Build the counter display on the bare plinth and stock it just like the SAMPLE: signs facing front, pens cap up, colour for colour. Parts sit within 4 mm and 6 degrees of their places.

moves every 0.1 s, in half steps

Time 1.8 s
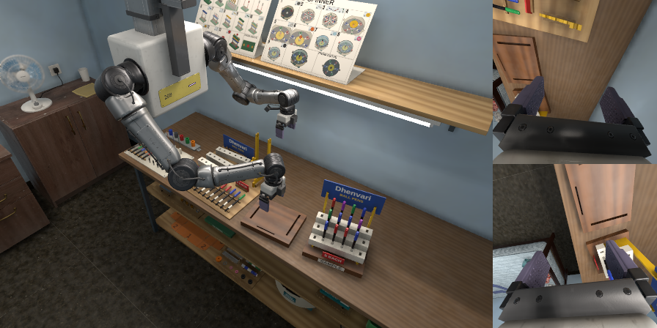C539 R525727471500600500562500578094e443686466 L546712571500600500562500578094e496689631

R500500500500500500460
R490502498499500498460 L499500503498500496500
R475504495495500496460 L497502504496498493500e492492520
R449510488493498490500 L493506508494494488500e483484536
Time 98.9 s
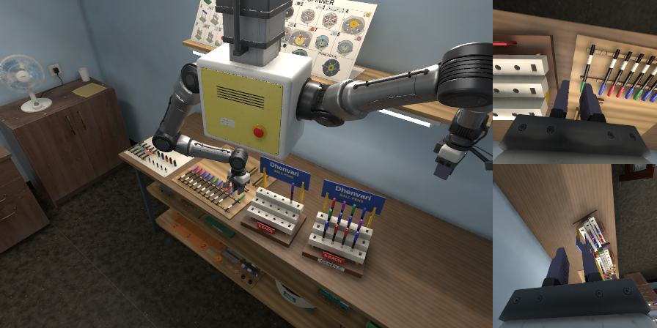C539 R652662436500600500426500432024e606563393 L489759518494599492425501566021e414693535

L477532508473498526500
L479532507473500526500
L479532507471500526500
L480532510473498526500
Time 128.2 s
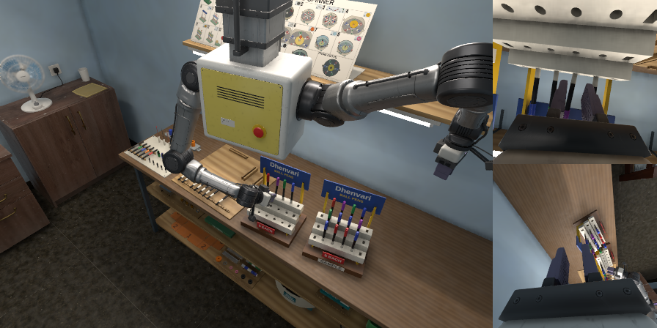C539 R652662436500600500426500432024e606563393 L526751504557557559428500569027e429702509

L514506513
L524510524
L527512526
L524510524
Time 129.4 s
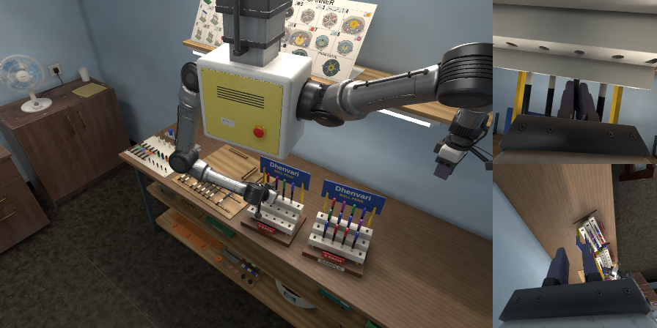C539 R652662436500600500426500432024e606563393 L533754510556557560427500569009e434704511

L500500500500500500505
hold
L500500500502500499510
L500500500502500499504
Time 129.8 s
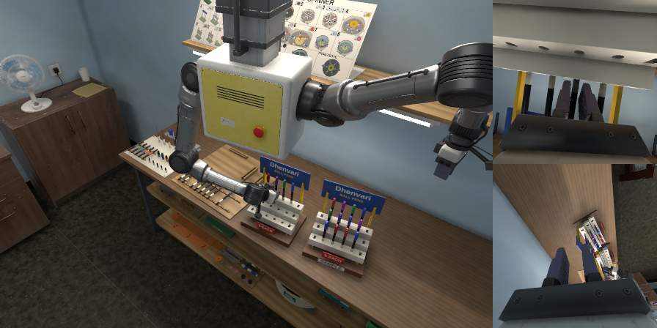C539 R652662436500600500426500432024e606563393 L533754510557556560427500569019e434704511

hold
hold
hold
hold
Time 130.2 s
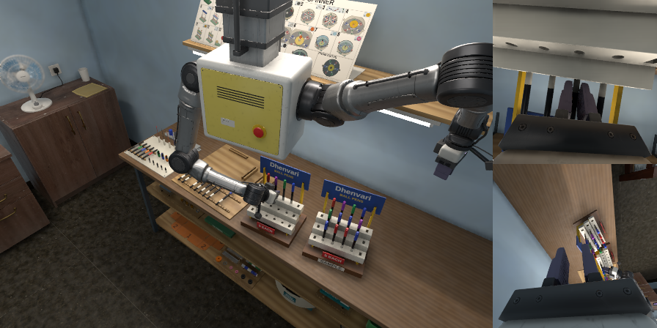C539 R652662436500600500426500432024e606563393 L533754510557556560427500569013e434704511

hold
hold
hold
hold
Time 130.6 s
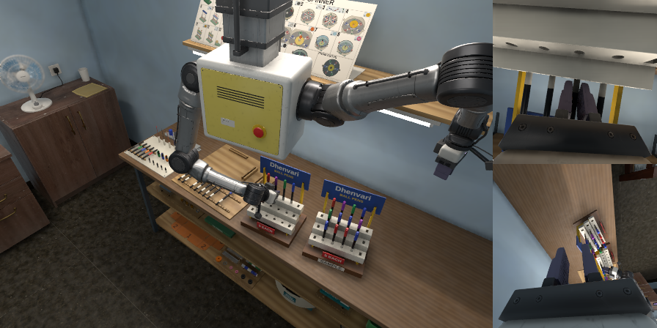C539 R652662436500600500426500432024e606563393 L533754510557556560427500569013e434704511

hold
L489494488500500500509
L474488475498500501500e480494497
L451482462496500502500
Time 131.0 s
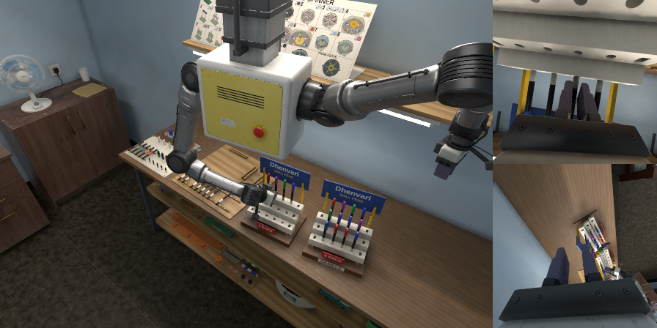C539 R652662436500600500426500432024e606563393 L529753507556557559427500569014e432703510

L435478466494500505500
L422484493485500515500
L417492527477500521500
L416498551474500525500e432468556
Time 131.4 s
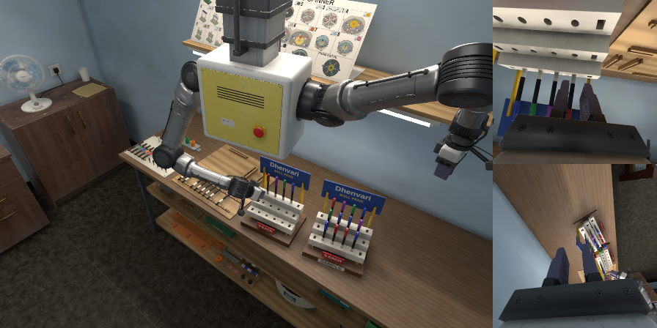C539 R652662436500600500426500432024e606563393 L513750507549570551428501569022e418698512

L416502551473498526500e438464564
L415504553473498526500e442460566
L413508554473498526500e443454568
L411514558473498526500e448452572
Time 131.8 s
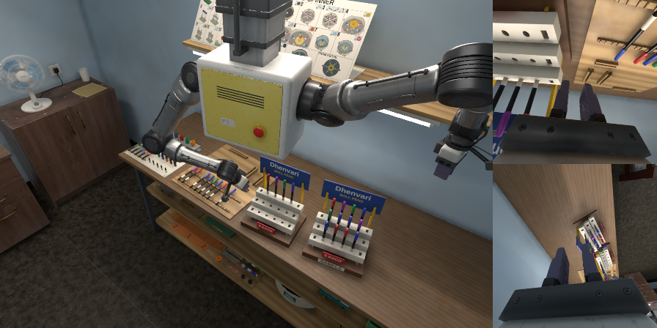C539 R652662436500600500426500432024e606563393 L494751519534587536427501568022e406690526

L412516560473498526500
L413520563473500526500
L413524563474500523500
L413526566474498523500
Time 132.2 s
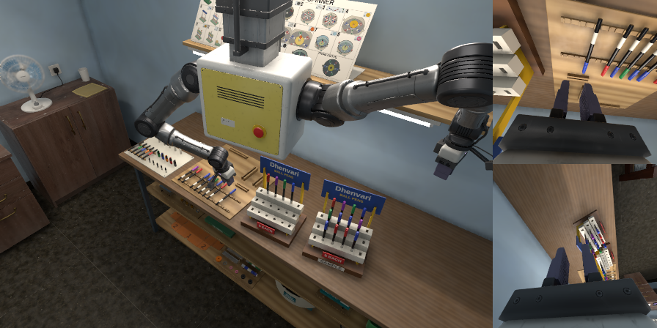C539 R652662436500600500426500432024e606563393 L475755532518597518426501567022e396678541

L413524563474498525500
L416522564474498525500e485446562
L413524563474498523500
L413524566474500523500
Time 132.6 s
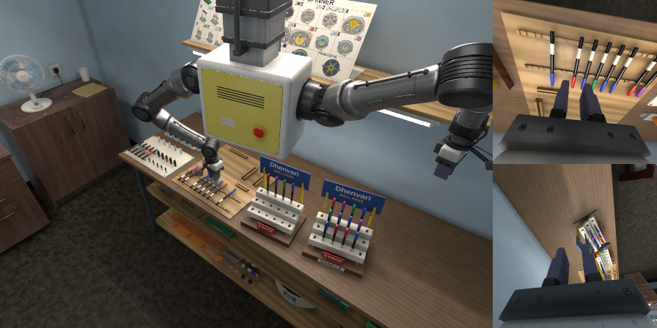C539 R652662436500600500426500432024e606563393 L457760546501600499425501566022e392666553

L415522562474500523500
L415522562474498523500
L413522563474498525500
L413522563474498525500
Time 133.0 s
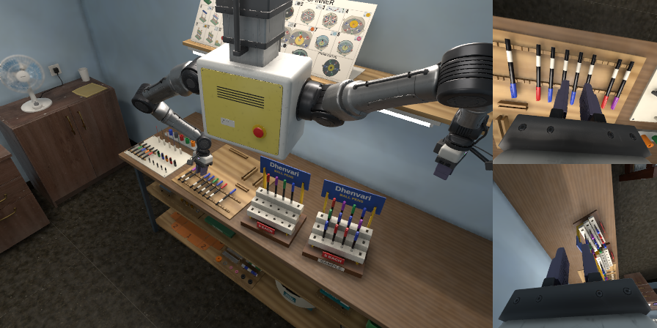C539 R652662436500600500426500432024e606563393 L439765559484597480425501566022e392660560

L415520562474500523500
L417520561475500522500
L417522561476500524500
L424528558477498521500
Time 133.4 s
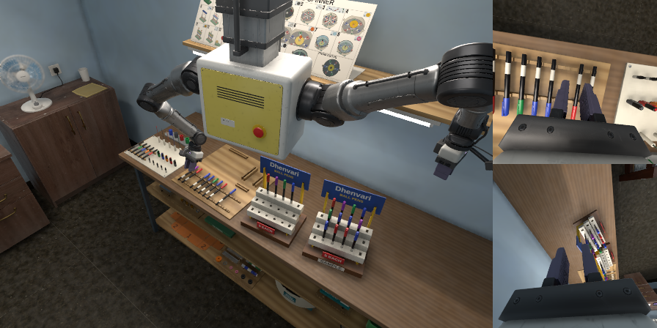C539 R652662436500600500426500432024e606563393 L421770572469588463424500565022e396661564

L436532549480500517500
L459534530489500513500
L484534513
L496524502
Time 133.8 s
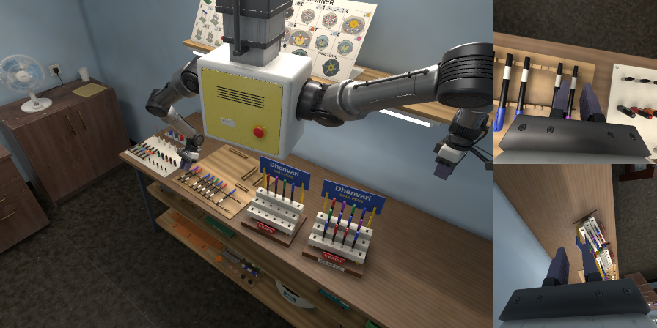C539 R652662436500600500426500432024e606563393 L413777578463582456424500564022e403668566

L500512500500502500500
hold
hold
hold
hold
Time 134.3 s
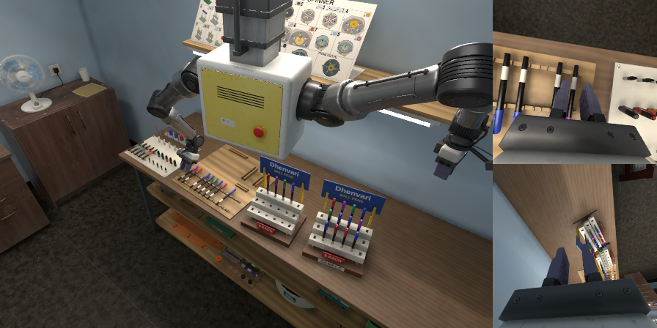C539 R652662436500600500426500432024e606563393 L414778578463582456424500565022e404670565

L499516498
L501530497
L503534496
L502530499
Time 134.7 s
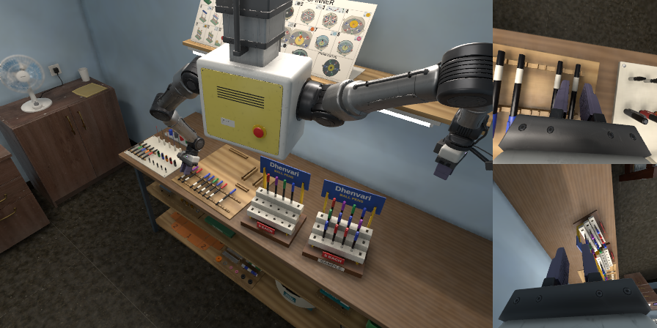C539 R652662436500600500426500432024e606563393 L414782578463582456424500565022e407673565

L498522501
L500514500500500500486
L500508500
L500506500
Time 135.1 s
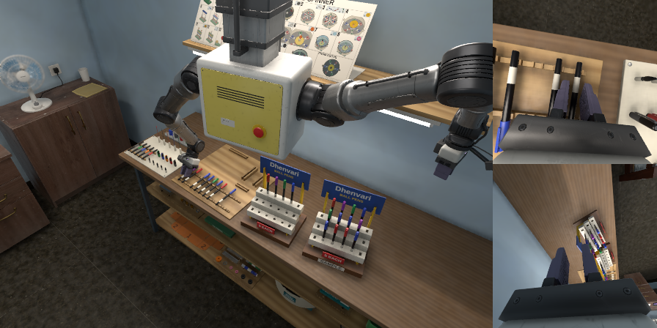C539 R652662436500600500426500432024e606563393 L414786578463582456424500565019e410676564

hold
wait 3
L500500500500500500497
hold
hold
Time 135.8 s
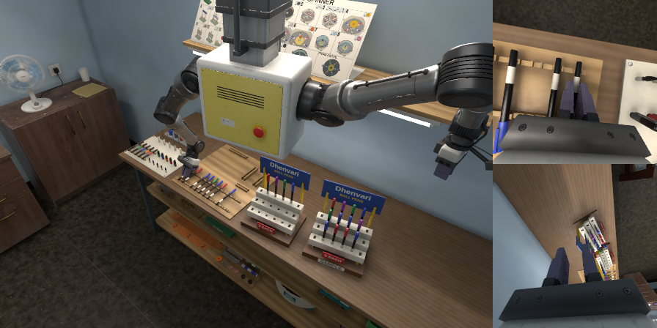C539 R652662436500600500426500432024e606563393 L413786578463582456424500565009e411677564

L500484500
L504464498e470466511
L519446484504500495500e451448510
L539440466511500490500e443440503
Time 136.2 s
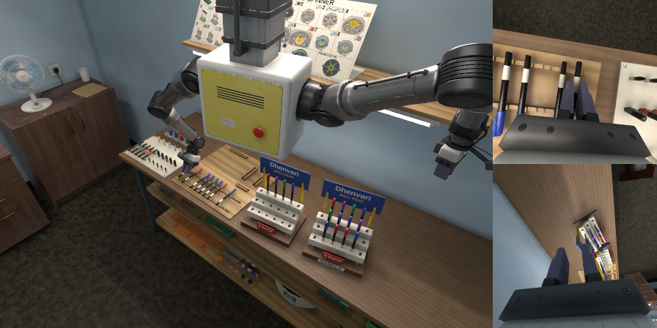C539 R652662436500600500426500432024e606563393 L416778576465584459424500565008e405670565

L559454444515500485500
L575472432519500481500
L583480425521500480500
L583480425523500479500
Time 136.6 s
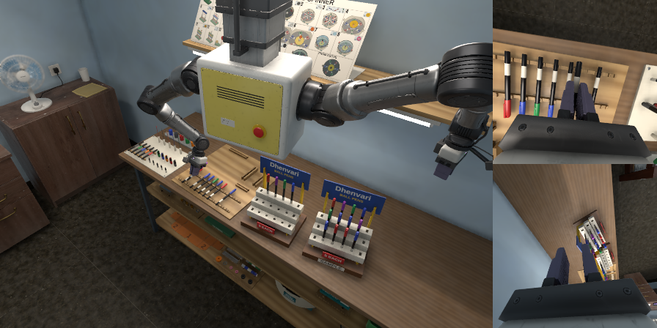C539 R652662436500600500426500432024e606563393 L432771561476593472424500565008e396663563

L584480427523502479500
L583478425521502480500
L583478425520500478500
L582480428520500478500
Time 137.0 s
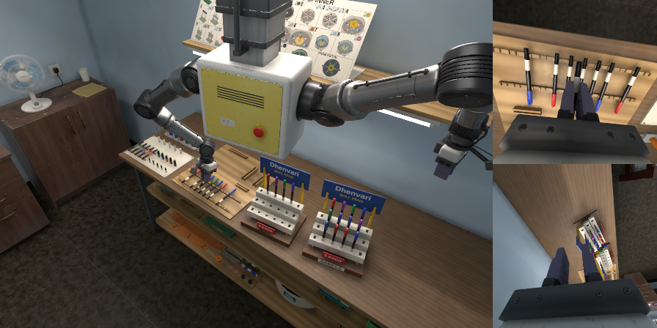C539 R652662436500600500426500432024e606563393 L449767546491599488425501566008e394665557

L584480427523500479500
L584478427523500479500
L583478425523502479500e514546454
L582478428523502479500
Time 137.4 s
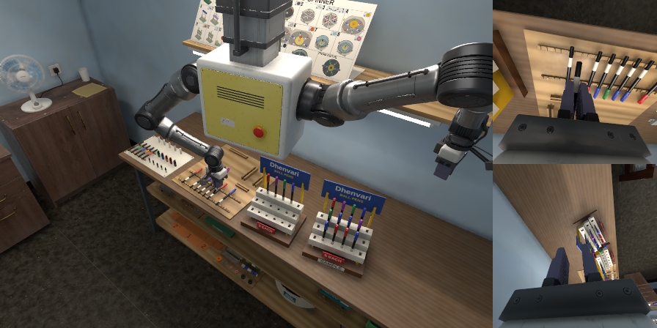C539 R652662436500600500426500432024e606563393 L467762530506600504426501567008e396674548

L585476429523500479500
L584476427521500480500
L585478429523502479500e536554431
L587480434525502478500e543554430
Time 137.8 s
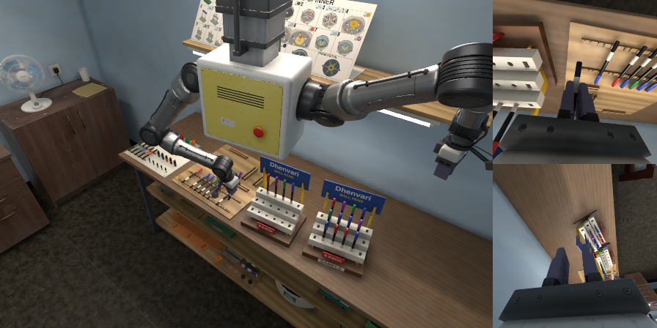C539 R652662436500600500426500432024e606563393 L485757515521596520426502568008e402685534

L591480437525500478500e551552428
L595482439525500478500e557548427
L597484443526502477500e562544429
L599486448528502476500e567542434
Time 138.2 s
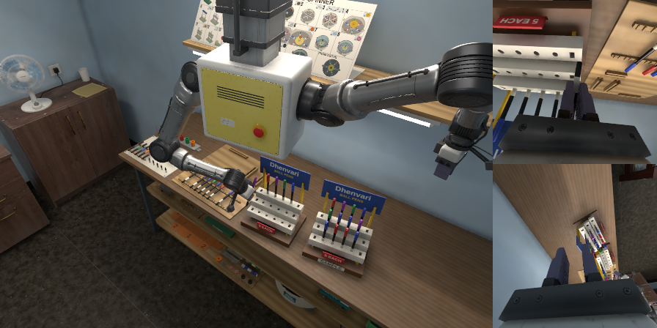C539 R652662436500600500426500432024e606563393 L505754503536586538427501568008e414696519

L602486449527502474500e573538437
L603486451527502474500e578532441
L601486452526502475500e581526444
L600486454526502475500e587522450
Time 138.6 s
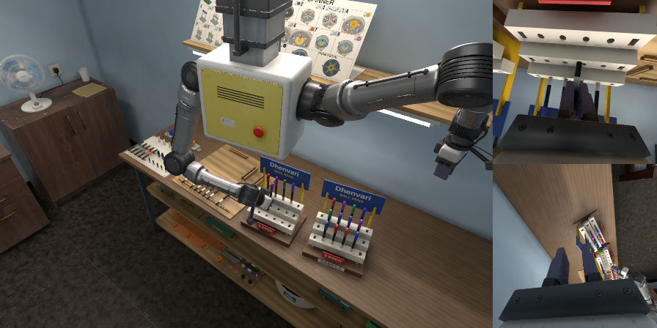C539 R652662436500600500426500432024e606563393 L527751492550569552428500569008e430703506

L600490471523500479500e587520464
L594498489519500484500e581516478
L564510505e557510493
L529518508503502496500
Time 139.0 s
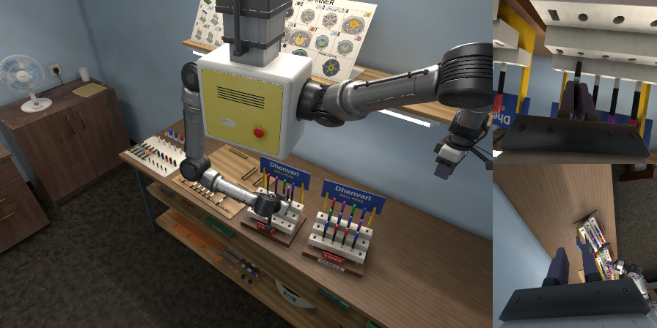C539 R652662436500600500426500432024e606563393 L544751490557557560428500569008e447706500

L506516508
L502508504
L503504501
L500502500
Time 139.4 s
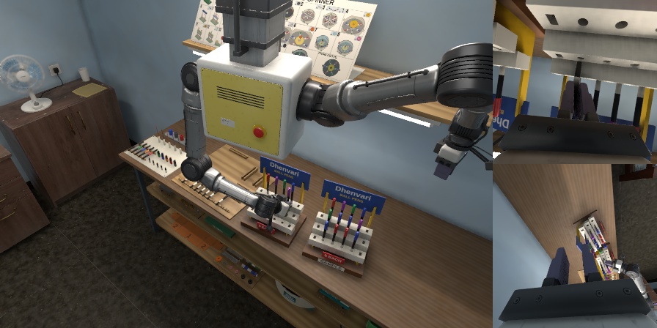C539 R652662436500600500426500432024e606563393 L544753491557557559428500570008e448706501

hold
hold
hold
L500510500
L500520500
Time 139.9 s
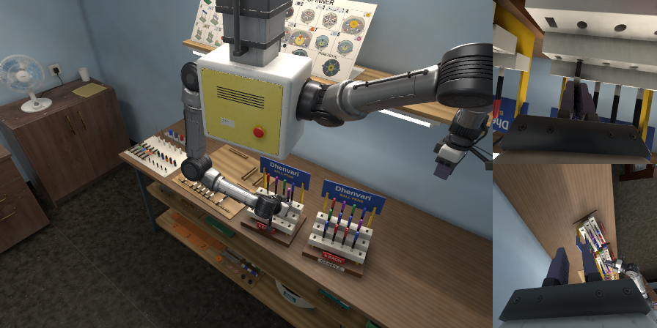C539 R652662436500600500426500432024e606563393 L544754491557557559428500570008e448706501

L500526500
L500528500
L500526500
L500520500
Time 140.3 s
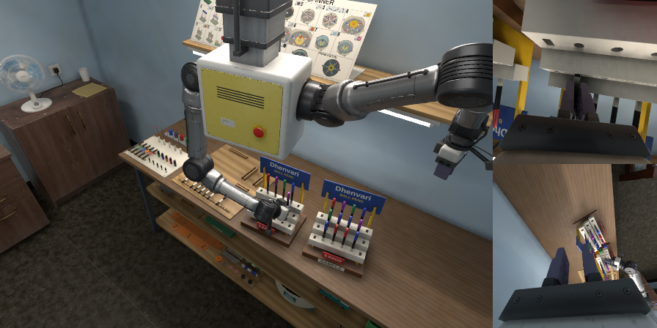C539 R652662436500600500426500432024e606563393 L544760491557557559428500570008e450706501

L500512500
L500508500500500500504
L500504500
hold
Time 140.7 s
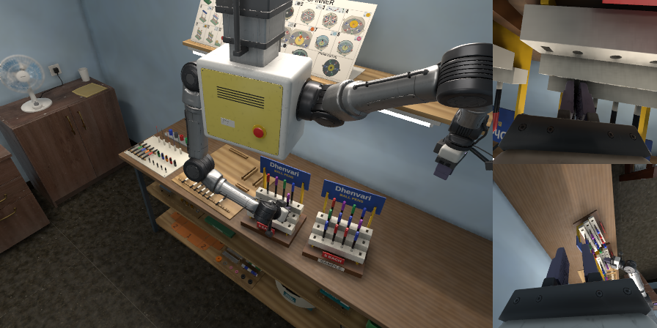C539 R652662436500600500426500432024e606563393 L544761491557557559428500569009e451706501

hold
hold
hold
hold
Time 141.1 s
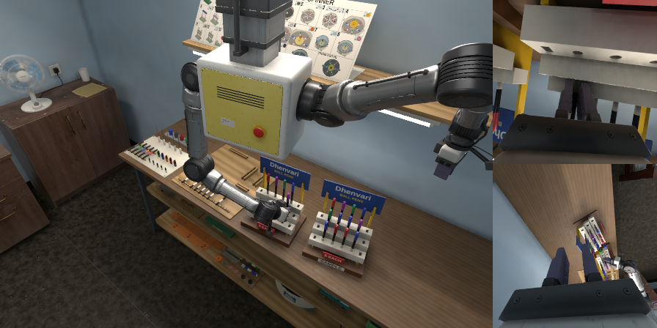C539 R652662436500600500426500432024e606563393 L544761491557557559428500570012e451706501

L490494489500500500509
L475488477
L449482463497500504500
L432480465492498506500e444490493
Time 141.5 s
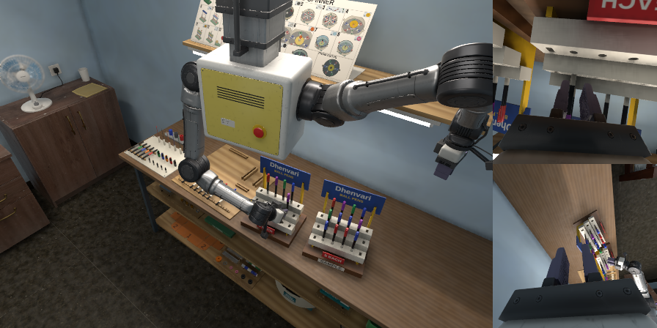C539 R652662436500600500426500432024e606563393 L537758486556559558428500569021e446706499

L420486494483498515500e429488515
L416496530477500521500e421486534
L414500547473500526500e418482545
L414500547473498526500e424478549
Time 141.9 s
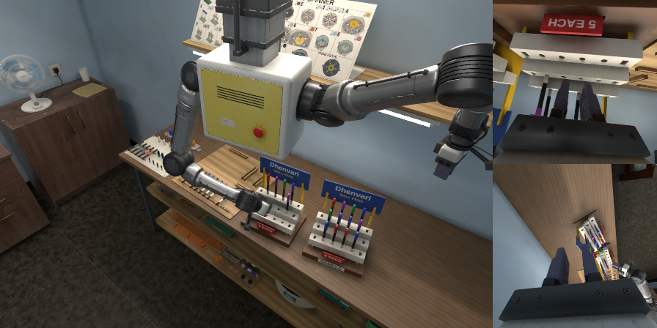C539 R652662436500600500426500432024e606563393 L519757491545576547428501569021e430703505

L416500546473498526500e430476552
L417502548473498526500e436474554
L417502548471498526500e441472556
L420502546471498526500e449470558
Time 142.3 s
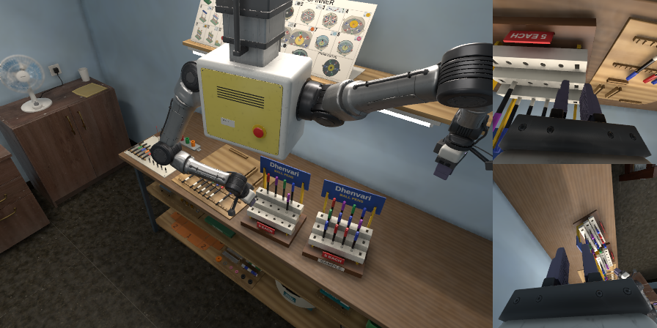C539 R652662436500600500426500432024e606563393 L501757501529591529426501568021e416697516

L428504544473500526500e458472558
L436508542473500526500e469476557
L442514539473498526500e479480554
L449516540471498526500
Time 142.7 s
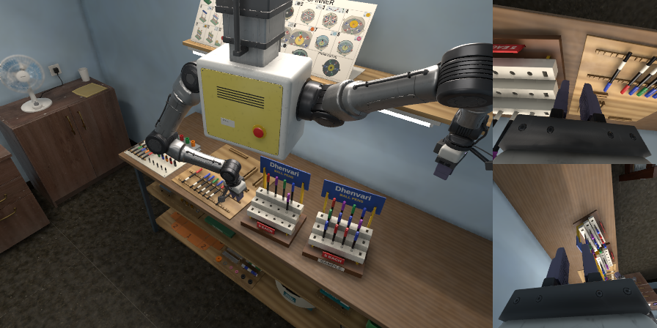C539 R652662436500600500426500432024e606563393 L488759510511599510426501567021e408692528

L457520538471498526500
L464522539473498526500
L467522535473498526500
L467522535471500526500
